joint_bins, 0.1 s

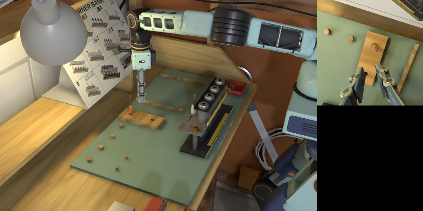R joints -50 72 -73 82 -111 -77 122, 595 116 125, -1 0 -100, 52 -85 0, 25. Torso joints 379. Base. Camera 55 1199 835, 34 -78 -53, -91 -41 2

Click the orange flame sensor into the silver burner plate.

135 134 127 115 131 125 167 45 128 128 128 128
